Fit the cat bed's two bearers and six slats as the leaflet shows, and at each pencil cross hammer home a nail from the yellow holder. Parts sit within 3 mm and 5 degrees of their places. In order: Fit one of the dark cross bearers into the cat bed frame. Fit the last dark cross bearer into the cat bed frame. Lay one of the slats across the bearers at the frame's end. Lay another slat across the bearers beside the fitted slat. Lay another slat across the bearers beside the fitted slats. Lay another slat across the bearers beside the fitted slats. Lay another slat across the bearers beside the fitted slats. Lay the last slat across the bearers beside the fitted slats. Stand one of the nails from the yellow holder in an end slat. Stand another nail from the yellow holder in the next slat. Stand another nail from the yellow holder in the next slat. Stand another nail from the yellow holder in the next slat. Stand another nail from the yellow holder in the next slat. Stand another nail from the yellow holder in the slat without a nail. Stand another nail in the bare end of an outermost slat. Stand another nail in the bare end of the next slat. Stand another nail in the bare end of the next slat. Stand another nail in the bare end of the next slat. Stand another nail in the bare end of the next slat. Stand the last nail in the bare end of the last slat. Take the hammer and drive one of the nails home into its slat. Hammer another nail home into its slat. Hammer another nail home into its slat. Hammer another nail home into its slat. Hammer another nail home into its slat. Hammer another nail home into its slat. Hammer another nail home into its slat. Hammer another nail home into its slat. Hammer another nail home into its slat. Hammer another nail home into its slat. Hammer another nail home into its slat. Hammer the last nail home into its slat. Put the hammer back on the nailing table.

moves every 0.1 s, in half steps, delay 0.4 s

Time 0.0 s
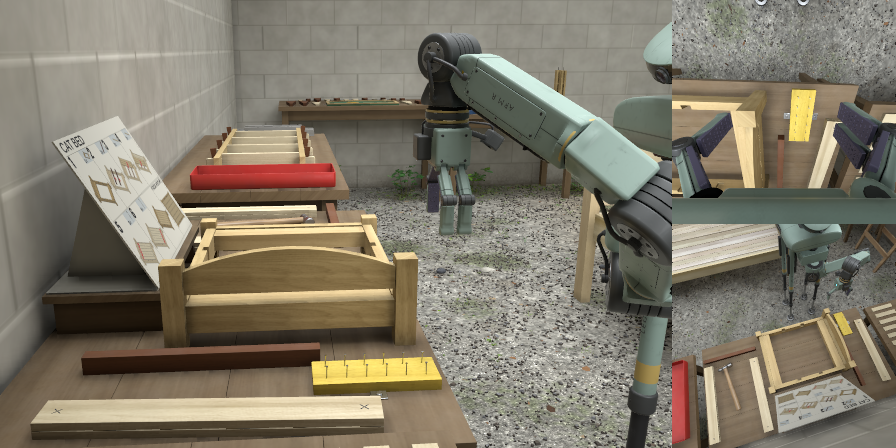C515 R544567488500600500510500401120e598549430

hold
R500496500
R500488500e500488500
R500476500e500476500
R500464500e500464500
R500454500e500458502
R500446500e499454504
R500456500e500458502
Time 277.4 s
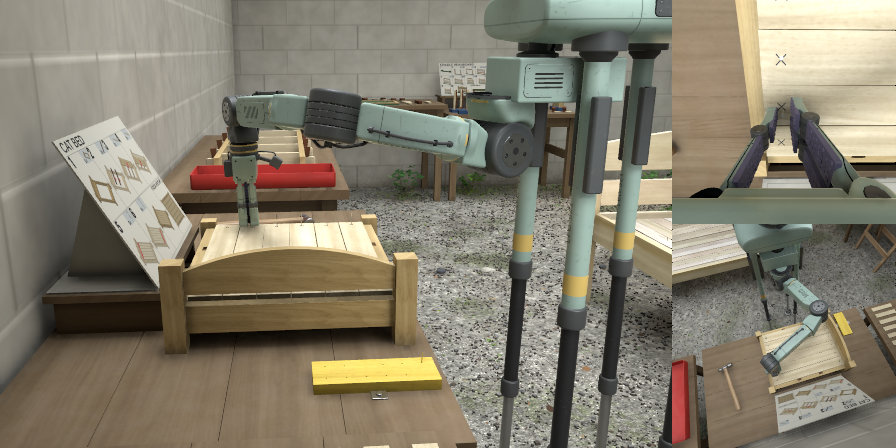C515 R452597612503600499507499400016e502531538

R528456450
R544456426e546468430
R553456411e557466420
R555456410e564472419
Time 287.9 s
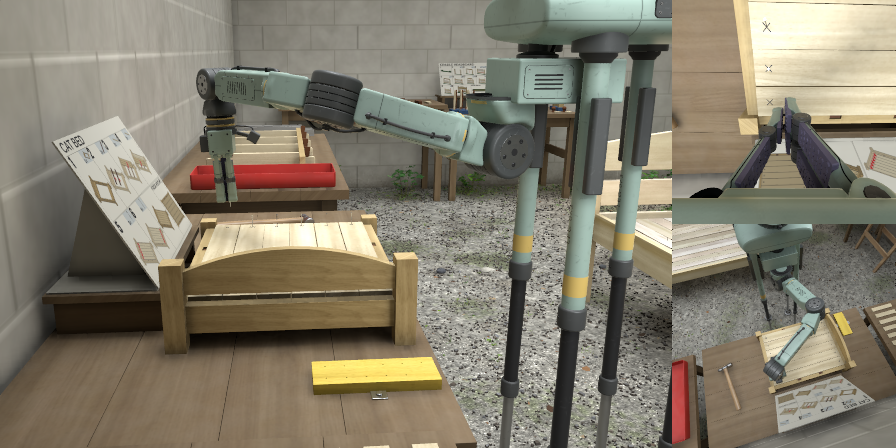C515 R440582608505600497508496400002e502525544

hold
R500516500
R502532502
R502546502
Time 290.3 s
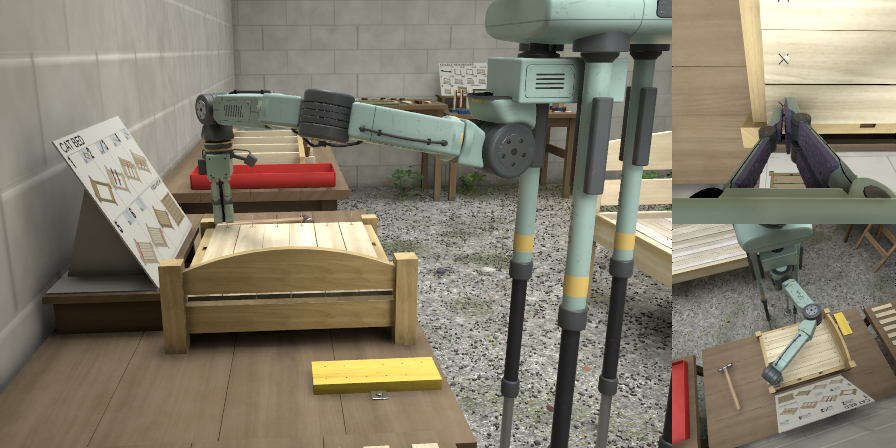C515 R438595612503600498508498400002e498533548

R500538490
R500540490
hold
R500542490
R500542490
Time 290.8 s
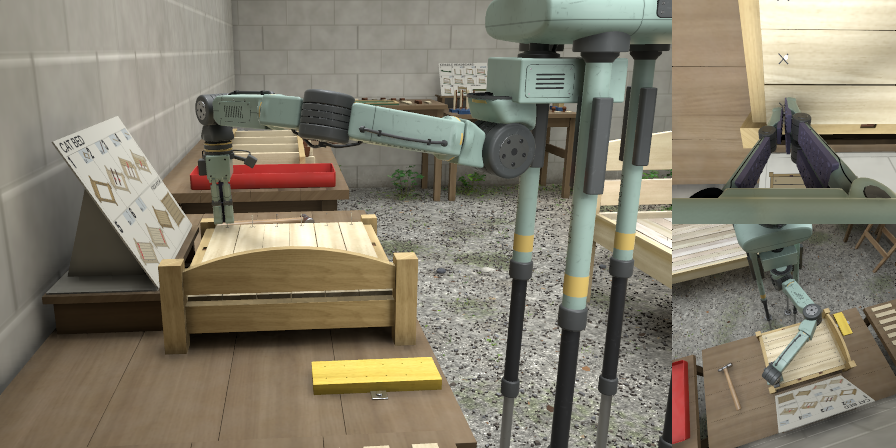C515 R438596612503600499507498400002e498533548

R500544490
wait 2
R499538492
R499532492
R499524494498500500500
R499518496
R500512498500500500500
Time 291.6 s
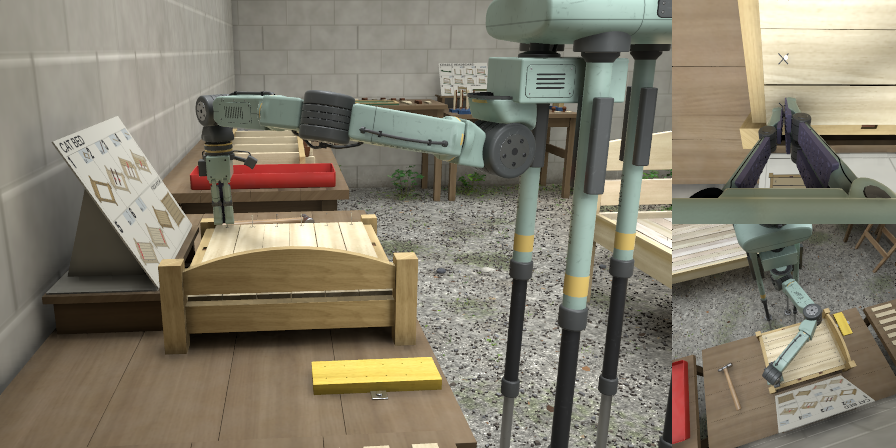C515 R438596612503600499507499400002e498534548

R500506498500500500510
R500504498
hold
hold
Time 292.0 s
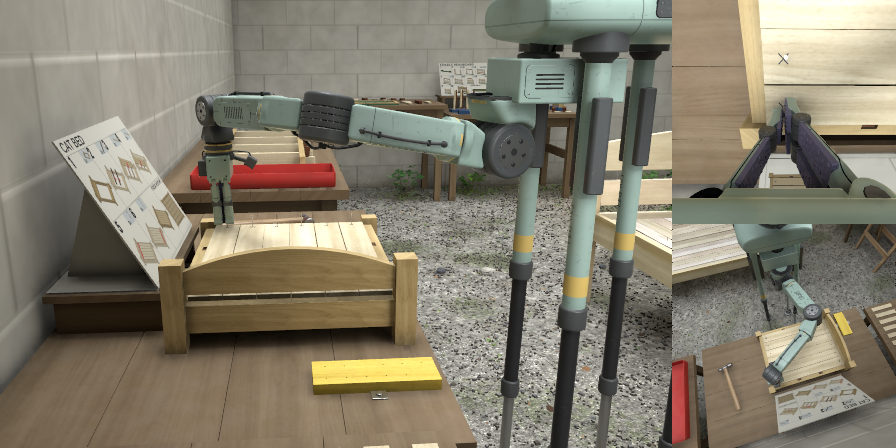C515 R438596612503600499507499400002e498534547

R500498500
R500484500e501486504
R498468500e503478507
R498452500e505474505
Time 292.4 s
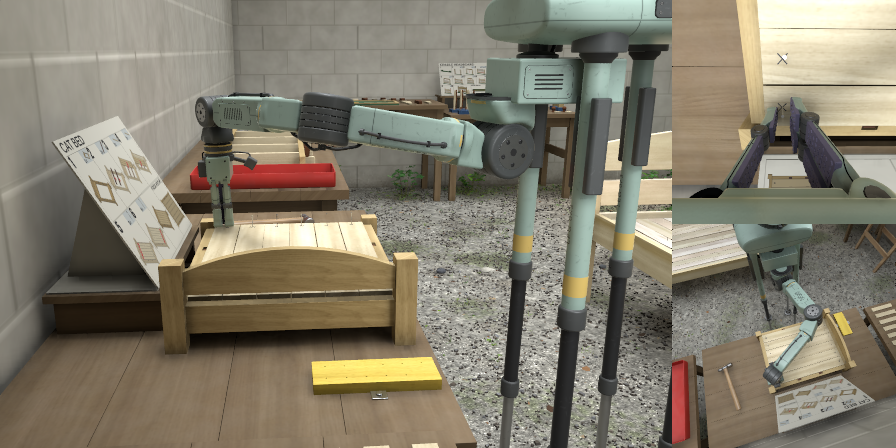C515 R438597612503600499508499400016e499534547

R500446500e505474505
R500450500
R500458500
R500476500
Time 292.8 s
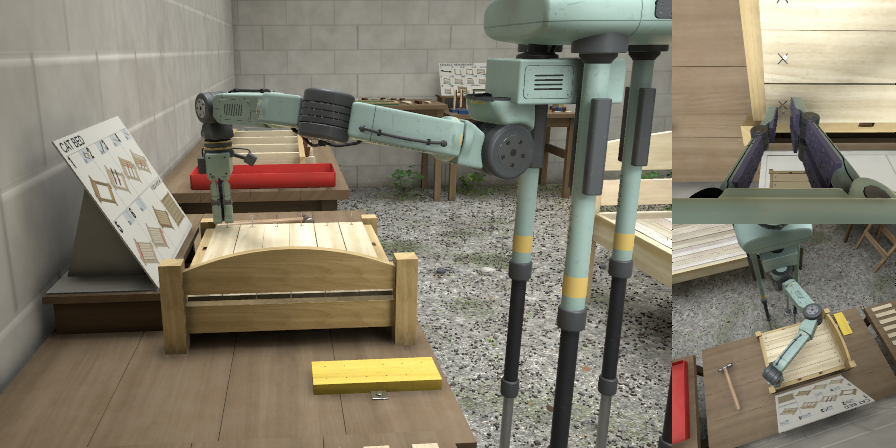C515 R438593612503600499507499400016e499531547

hold
hold
hold
hold
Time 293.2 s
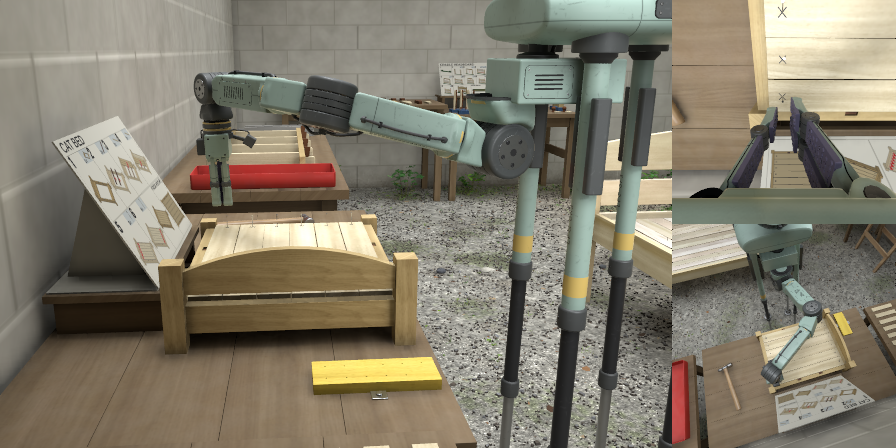C515 R438583612503600499508499400016e500527548

hold
B500497500
B500494500
B499489500
B498485500
B498481500
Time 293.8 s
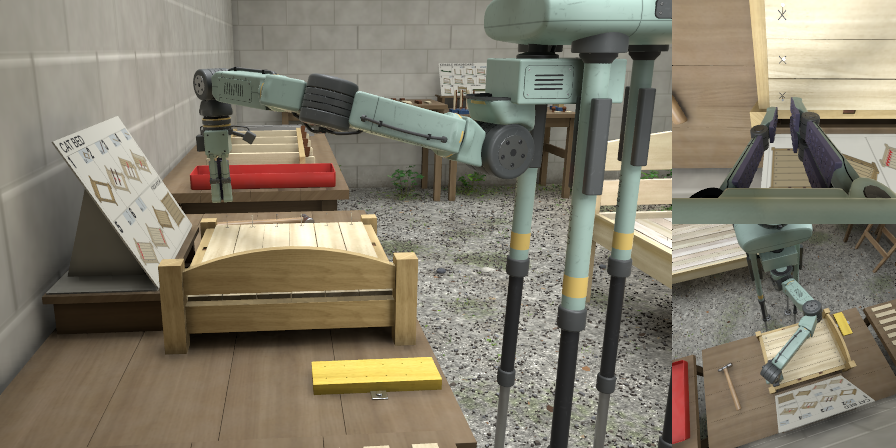C515 R438582612503600499507499400016e500526548

B498477500
B498473500
B497469500
B497466500
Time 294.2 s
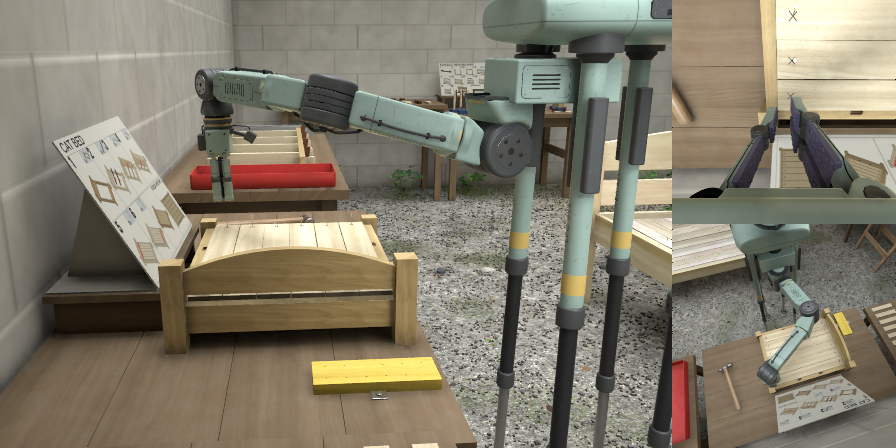C515 R438582616503600499507499400016e500526552

B497463500
B497461500
B496459500
B496457500
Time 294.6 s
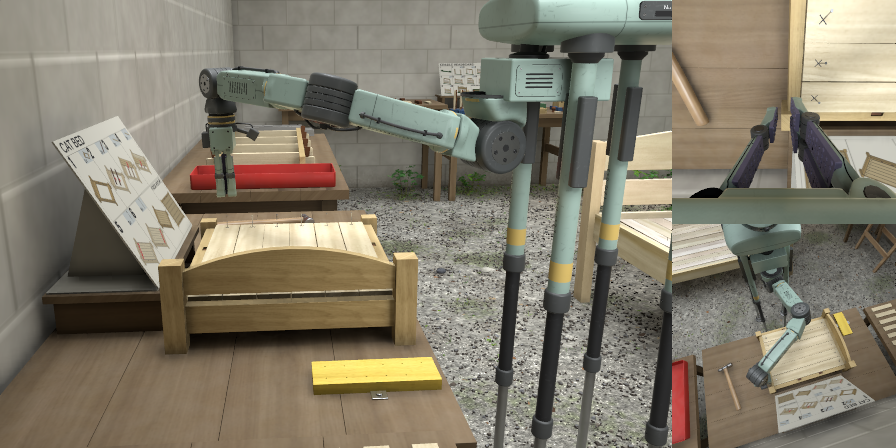C515 R438582628503600499507499400016e500526563

B496456500
R500500500 B496453500
B496454500
B496453500
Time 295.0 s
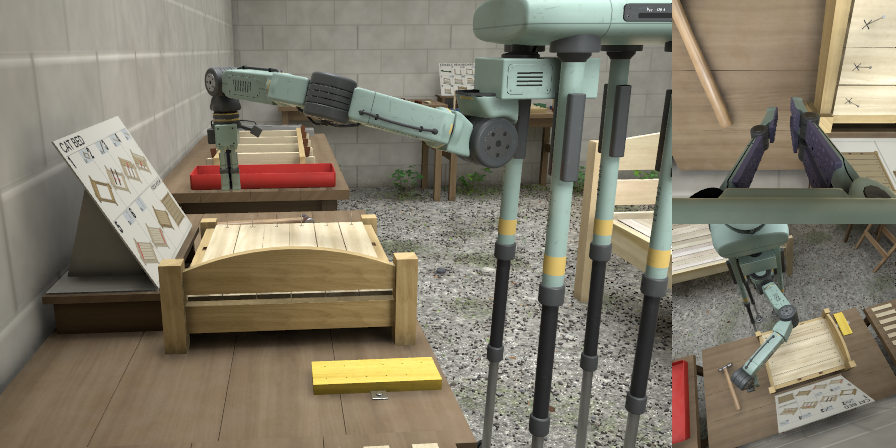C515 R438582644503600499507499400016e500526579

B496454500
B496454500
B496456500
B496458500
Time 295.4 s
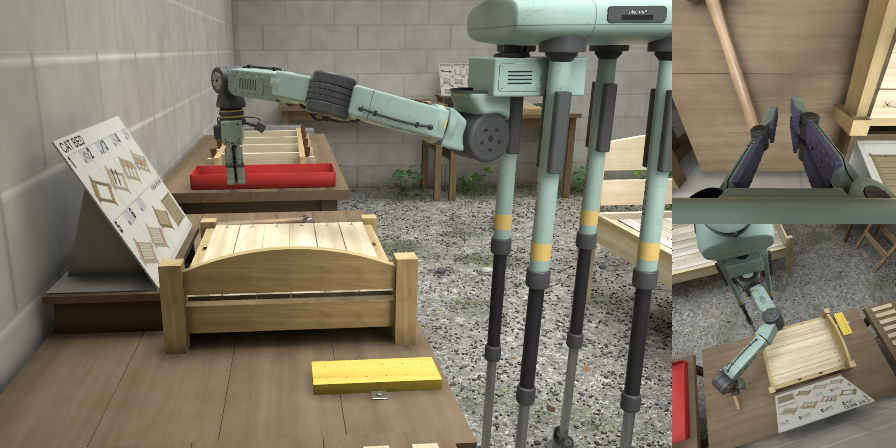C515 R439582664503600499507499400016e501526598

B497459500
B497462500
B497464500
B497468500
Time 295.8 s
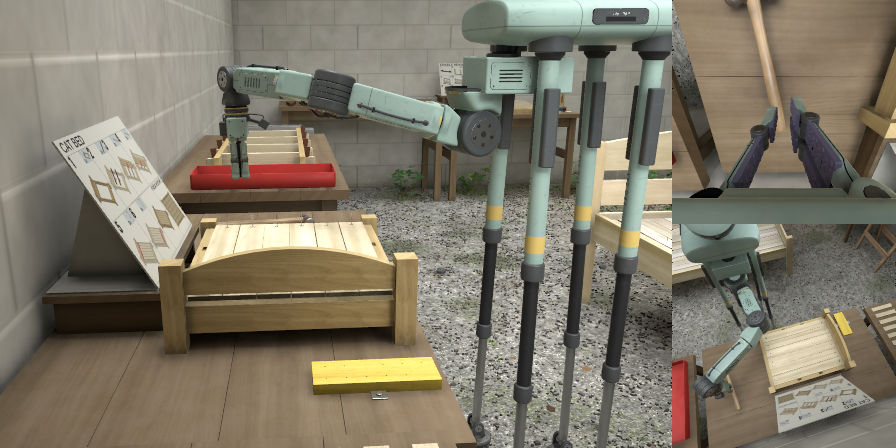C515 R439582682503600499507499400016e501526617

B498472500
B498475500
B498479500
B498482500
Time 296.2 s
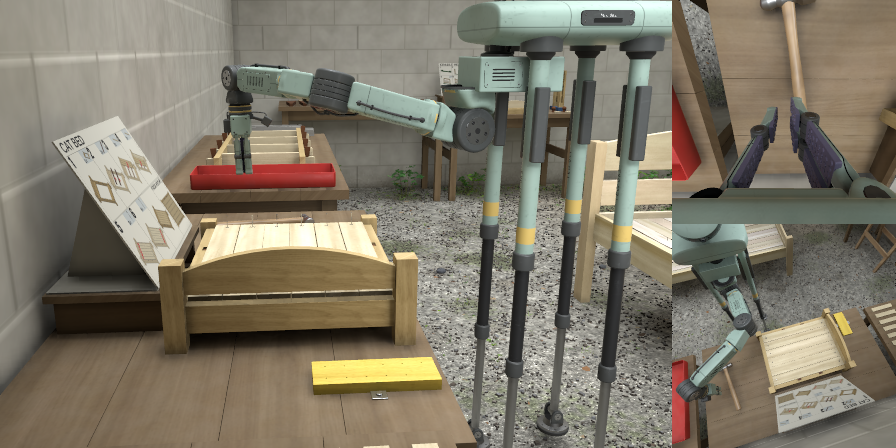C515 R439582698503600499507499400016e501526633

B499487500
B499492500
hold
hold
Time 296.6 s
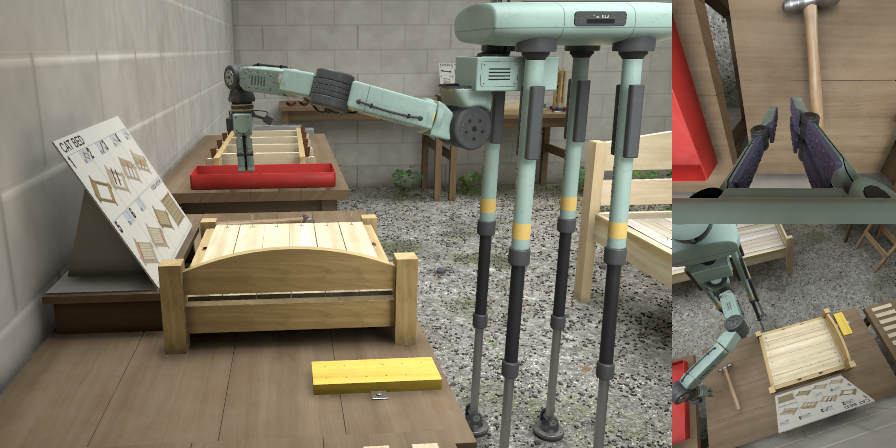C515 R439582708503600499507499400016e501526644

hold
hold
hold
R513500492500498500529
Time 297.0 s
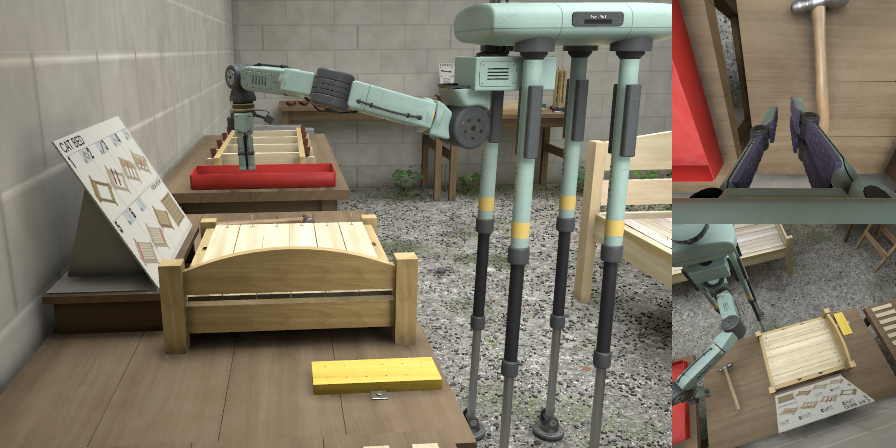C515 R439582711503600499507499400016e501526648

R527502484500496500500
R549504469500492498500
R567508458500488498500
R583512448502484498500e542484414
